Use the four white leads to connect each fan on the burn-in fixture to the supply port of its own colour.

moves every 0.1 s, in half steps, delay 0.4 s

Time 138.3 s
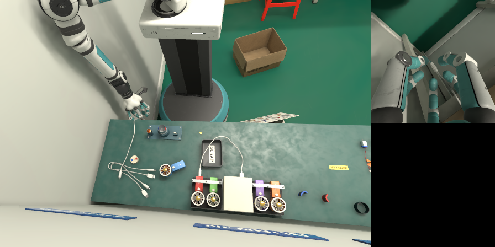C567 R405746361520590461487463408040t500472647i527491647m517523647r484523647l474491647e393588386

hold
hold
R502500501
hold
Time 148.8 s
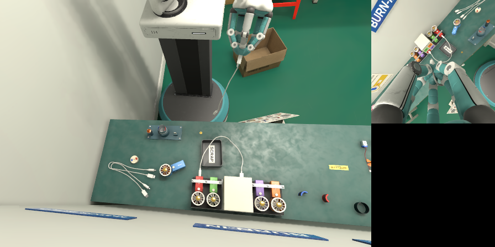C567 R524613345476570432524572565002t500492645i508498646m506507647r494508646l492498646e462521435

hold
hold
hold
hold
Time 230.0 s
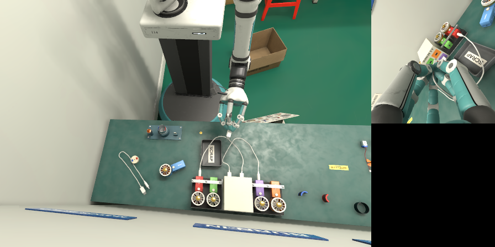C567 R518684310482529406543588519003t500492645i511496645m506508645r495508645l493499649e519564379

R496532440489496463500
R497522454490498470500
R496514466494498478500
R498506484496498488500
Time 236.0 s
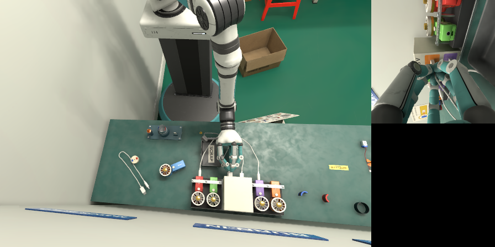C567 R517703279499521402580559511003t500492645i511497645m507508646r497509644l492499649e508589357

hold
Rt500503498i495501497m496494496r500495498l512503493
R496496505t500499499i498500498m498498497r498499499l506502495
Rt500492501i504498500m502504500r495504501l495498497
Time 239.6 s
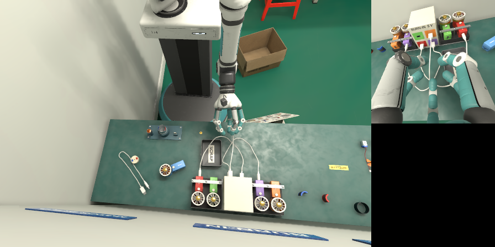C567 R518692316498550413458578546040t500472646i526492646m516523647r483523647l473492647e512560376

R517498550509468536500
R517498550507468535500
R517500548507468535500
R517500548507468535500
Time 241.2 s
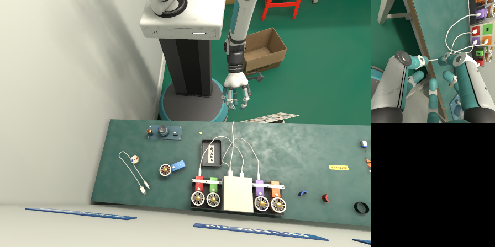C567 R531708349502574433408475470040t500472646i526492646m516523647r483523647l473492647e527560393

R501558509513466533500
R501558509513466531500
R501558509511466530500
R501552509511470526500
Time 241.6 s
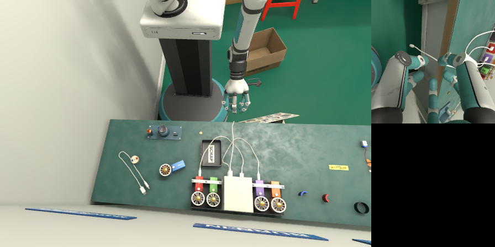C567 R531720351497578438425458450040t500472646i526492646m516523647r483523647l473492647e531567391

R499542508511474522500
R500532506508480516500
R500524504506484511500
R499512502
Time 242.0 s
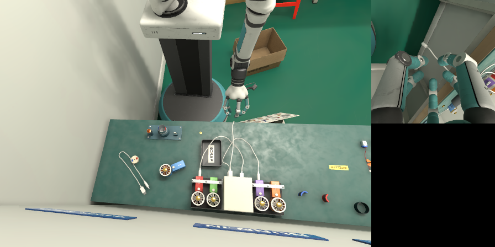C567 R531734353492583445455448428040t500472646i526492646m516523647r483523647l473492647e536580388

R497502501502498501500
hold
hold
R506520496502498501500
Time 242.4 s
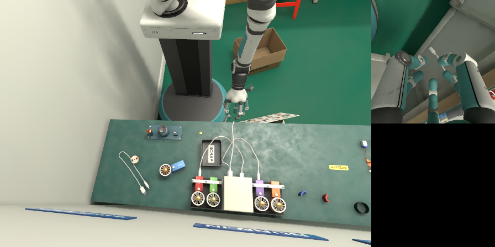C567 R531740354491585448468448421040t500472646i526492646m516523647r483523647l473492647e537585387

R513544488506496500500
R514556482509494499500
R510554476508496497500
R495540464508502497500
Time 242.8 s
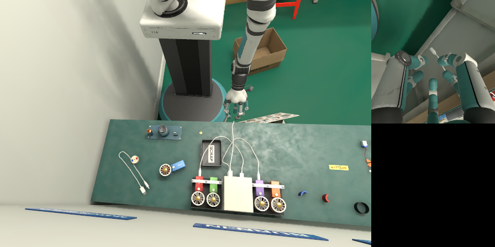C567 R532740354491585448469448420040t500472646i526492646m516523647r483523647l473492647e537585387

R481528456507504499500
R477524461505504498500
R482524475505504498500
R492512488
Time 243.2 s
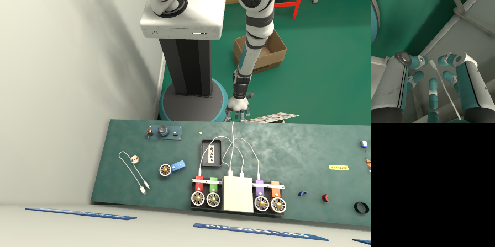C567 R534752349493588453471453417040t500472646i526492646m516523647r483523647l473491647e536594382

R496502499500500500500
R497498501
hold
Rt500501500i499500500m499498500r501499500l502501500
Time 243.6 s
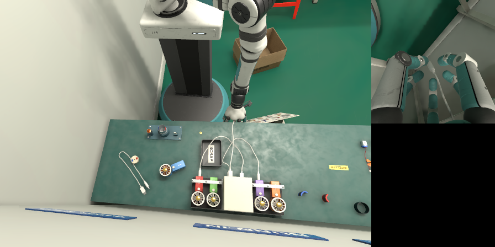C567 R530758342492590457467457416040t500472646i526492646m516523647r483523647l473492647e530600373

Rt500504500i496501500m497495500r503496500l505502500
R497498501
Rt500504501i495501500m496495500r503496500l505501500
Rt500504501i495502500m496495500r503496500l506501500
Rt500504500i495502500m496495500r503496500l506501500
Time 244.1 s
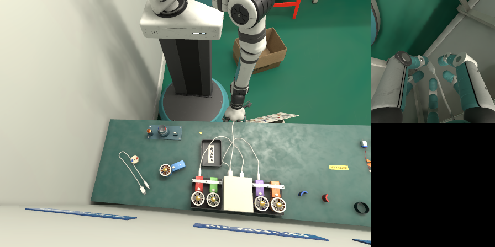C567 R530758342492590457468457416039t500472646i526492646m516522647r484522647l474492647e530600373

Rt500506500i495502500m496495500r503496500l506502500
Rt500506500i495502500m496495500r503496500l506502500
Rt500505500i495502500m496495499r503496500l506502499
Rt500506500i495502500m496495499r503496500l506502499
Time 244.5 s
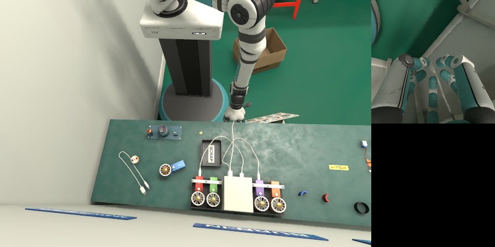C567 R530758342492590457468457416029t500477647i521493647m512517647r487518647l479493647e530600373

Rt500506500i495502500m496495500r504495500l506502500
Rt500506500i494501500m497496500r504495500l505502500
Rt500501499i494502499m500499499r504495499l506502500
Ri495501499r505493500l502501499
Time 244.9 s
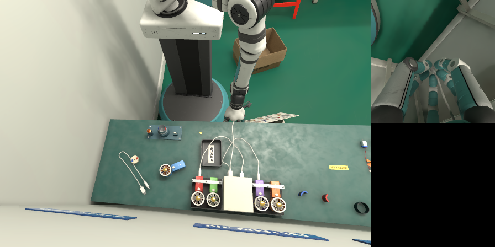C567 R530758342492590457468457416016t500483647i516495647m508511647r490514647l486495647e530600373

Ri498500499r506492501
Rt500505498i494502497m495494497r505494497l507503496
Rt500509496i489503493m492490494r506491491l513504493
Rt500511495i485505491m490487492r508489488l516505491
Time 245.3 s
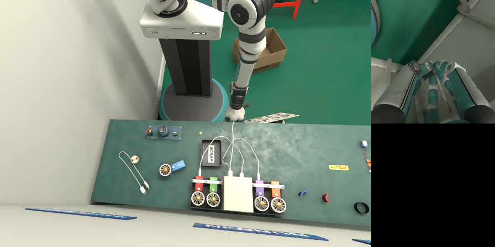C567 R530758342492590457468457416008t500488648i512496648m506509648r493510648l490497648e530600373

Rl515505491
hold
hold
R500474511500502500500
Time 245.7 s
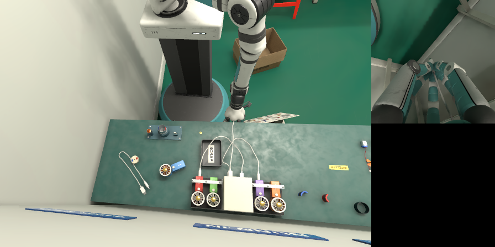C567 R530758342492590457468457416003t500489646i511497648m506507647r495507649l491497648e530600373

R500446522503506499500
R502426527501510498500
R501414524501512498500
R500406517500516496500
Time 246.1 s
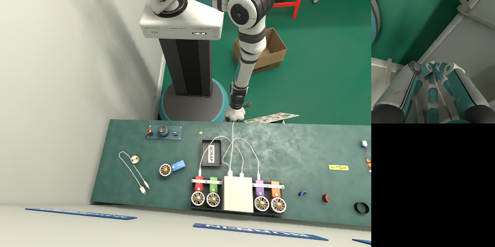C567 R530758342492590457468457416001t500490646i509497647m505506647r496506646l492498647e530600373

R499402508499518493500
R497400501497520490500
R498400495496522490500
R500402489493526486500
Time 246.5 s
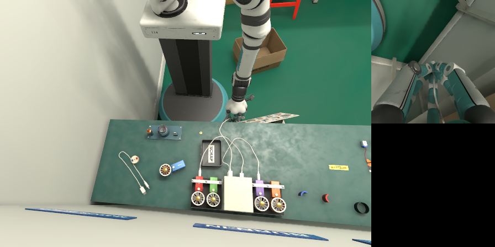C567 R531741347491590458461458418001t500490646i509497647m505506647r496506646l492497647e529580379

R504408484490528483500
R509424478485532479500
R516440472481538477500
R520454467479538477500
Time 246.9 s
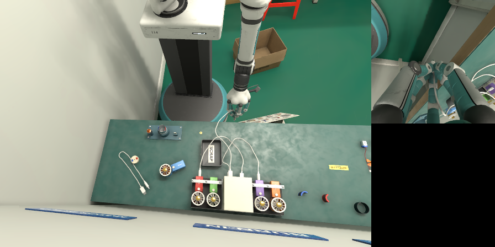C567 R531722347491590458447460425001t500490646i509497647m505506647r496506646l492498647e524565384

R523464464477536476500
R523468464478536474500
R523468464477534471500
R521470465477534471500
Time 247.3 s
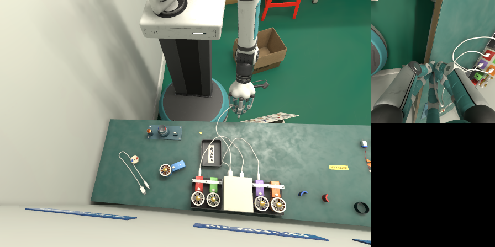C567 R534704341494586449422464448001t500490646i509497647m505506647r496506646l492498647e517551390

R521472465478534469500
R523476464479532468500
R523482464480530468500
R526492463481530467500
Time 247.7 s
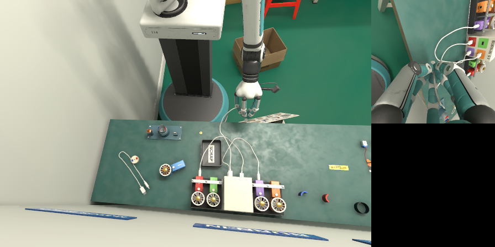C567 R539697333495579439407473473001t500490646i509497647m505506647r496506646l492498647e517551391

R528500462479530466500
R530508463480530464500
R532512463481528462500
R532514463481526462500
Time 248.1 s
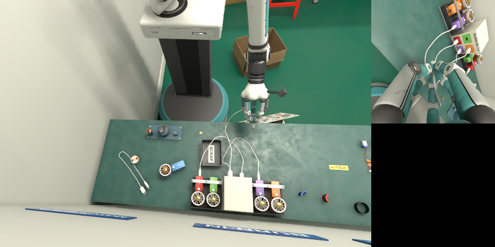C567 R544692325496570428400494500001t500490646i509497647m505506647r496506646l492498647e519553391

R530514463481524462500
R530514463481522462500
R529514464482522460500
R525514465480522458500
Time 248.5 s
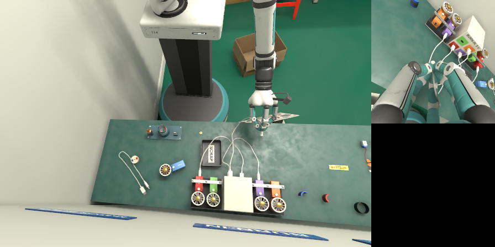C567 R552694315496559419406526523001t500490646i509497647m505506647r496506646l492498647e525563387

R519516463480522458500
R511518461482520458500
R505520461482520458500
R499522459482520458500
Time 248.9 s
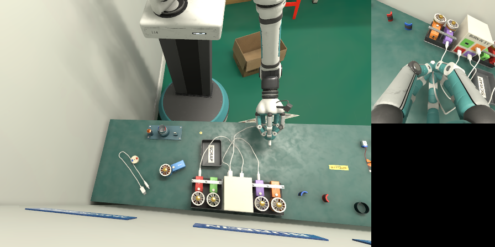C567 R559697306497548412423555533001t500490646i509497647m505506647r496506646l492498647e530574384

R497522460480518459500
R495522459480518458500
R494522461480516458500
R495520465481514462500
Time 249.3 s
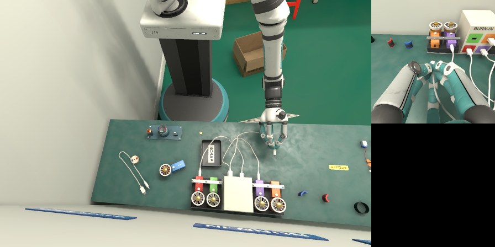C567 R561701298496538408447577534001t500490646i509497647m505506647r496506646l492498647e532583381

R494516472483510467500
R497512480487506473500
R498508484490504481500
R499502493494504489500
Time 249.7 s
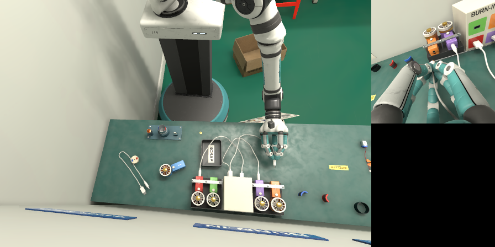C567 R560707288493525403482595526001t500490646i509497647m505506647r496506646l492498647e532600375

hold
hold
hold
R497498492
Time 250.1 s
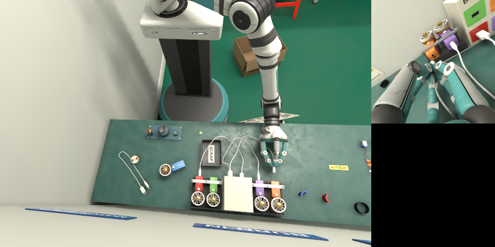C567 R560710283492518402501598518001t500490646i509497647m505506647r496506646l492498647e532607374

R495500485
R493500484
R496498488
R497498490
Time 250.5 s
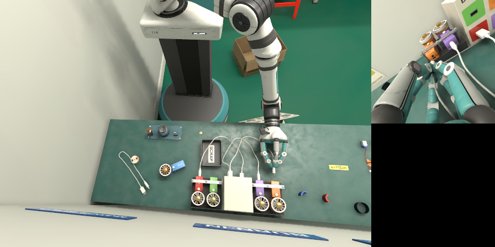C567 R560710283491517402502599517001t500490646i509497647m505506647r496506646l492498647e532607374

R498498495
R498498495
R498496495
R498498495
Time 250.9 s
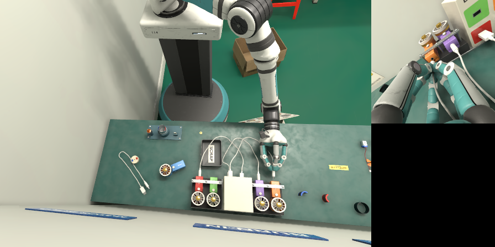C567 R560710279491517402502599517001t500490646i509497647m505506647r496506646l492498647e530608372

R498496495
hold
hold
hold
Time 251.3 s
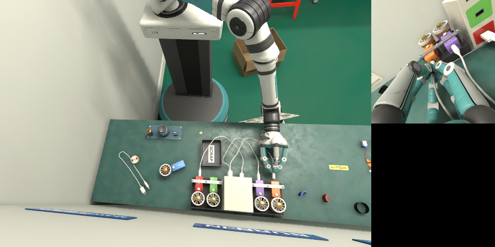C567 R559710278491517402501599517001t500490646i509497647m505506647r496506646l492498647e530609372

R498500499
R499504497
R497506497
R495504496
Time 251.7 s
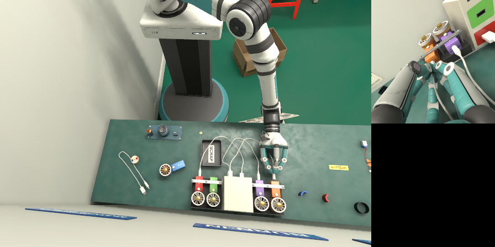C567 R559710277491517402502598517000t500490646i509497647m505506647r496506646l492498647e530609372

R496502490
R496500483
R494498483
R492496482t500507496i489503493m493490493r506492494l513504492
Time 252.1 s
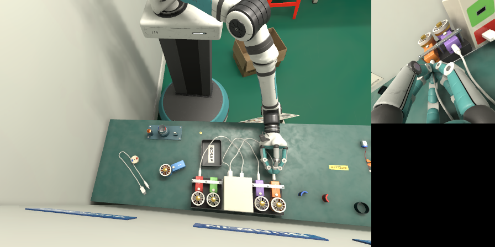C567 R559711277491517402502599517001t500490646i509497647m505506647r496506646l492497647e530610371

R493496484t500505497i491503495m494492494r505493495l511503494
R498494488t500505498m495493495r504494496l510503495
R501496487
R501498487500500500500
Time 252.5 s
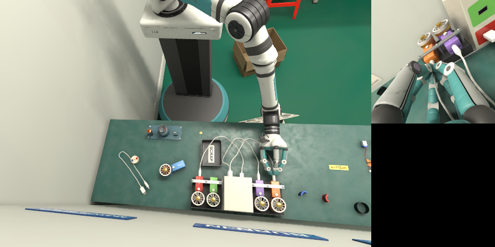C567 R559711275492517402501599517001t500491646i509498647m505507647r496507646l492498647e529611371

R499500487
R496500488
hold
R494498487
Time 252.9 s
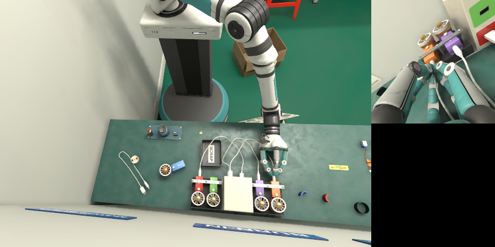C567 R559711275491517402501599517002t500491646i509498647m505508647r496507647l492498648e529611371

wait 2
R497498492
R498498499
R499498504
R499498508t500505497m494491494r505492494l511503493
R499498508t500506497i489502494m493490494r506491494l513503493
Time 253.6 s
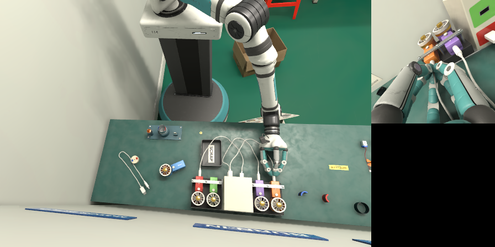C567 R559711275492517402501599517002t500491646i509498647m505508647r496507647l492498648e529611371

Rt500507496i488503493m492489493r506490493l514504492
Rt500508495i487504492m492488491r507489492l515504491
Ri486504492m491488491
Ri487504492m492488491
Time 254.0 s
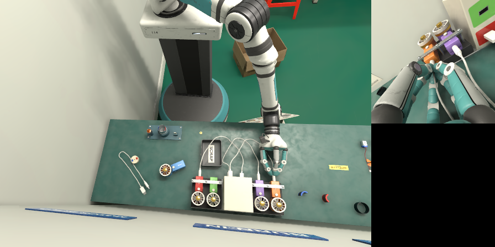C567 R559711275491517402501599517002t500491646i509498647m505507647r496507647l492498648e529610371

R499496508t500503497i492502494m495493494r504494495l509502493
R499494508t500494500i503498498m502503498r497503499l497498497
R498494510t500489501i510496500m507509500r493510500l489496499
R500494511t500488501i511496501m508510500r492511501l488496500
R500494506t500493501m507509501l489497501
R499494504m503504501r497504501l495498501
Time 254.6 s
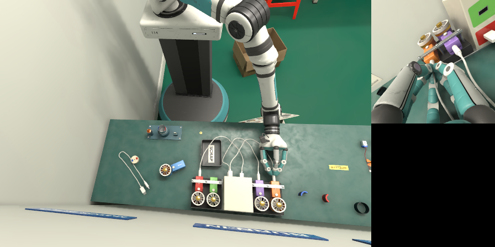C567 R559711275491517402501599517001t500491646i509498647m505507647r495507646l492498648e529610371

R499494504
R499492504
R499492504
hold
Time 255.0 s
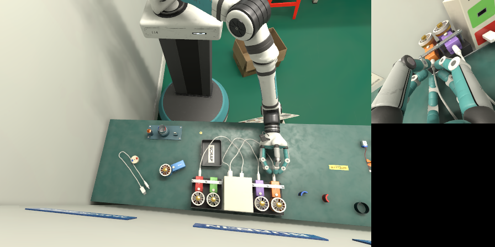C567 R559710277492517402501598517026t500479647i519494647m512516646r488517647l481494646e530609372

R499496504
hold
R499496502
hold
